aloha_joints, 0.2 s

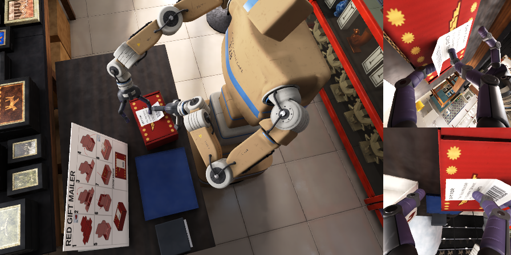R joints 89 -11 -123 25 -45 53 -40, 504 9 86, -12 52 -85, -98 -18 2, 85, tips 0 -48 146, 0 54 147. L joints 51 22 -71 118 -46 -64 -48, 414 5 108, 61 -45 -65, 77 15 63, 31, tips 0 21 146, 0 -26 146. Torso joints 410. Base. Camera 445 562 1191, -13 -37 -92, -97 23 4
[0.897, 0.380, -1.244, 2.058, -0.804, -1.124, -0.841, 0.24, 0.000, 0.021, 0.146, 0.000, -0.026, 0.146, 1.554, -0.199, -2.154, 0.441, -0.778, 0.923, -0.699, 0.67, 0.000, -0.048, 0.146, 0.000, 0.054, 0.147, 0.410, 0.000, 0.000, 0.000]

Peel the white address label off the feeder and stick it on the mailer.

[0.891, 0.373, -1.230, 2.071, -0.844, -1.134, -0.812, 0.26, 0.000, 0.022, 0.146, 0.000, -0.028, 0.145, 1.543, -0.192, -2.129, 0.451, -0.782, 0.875, -0.723, 0.55, 0.000, -0.048, 0.146, 0.000, 0.046, 0.148, 0.410, 0.000, 0.000, 0.000]
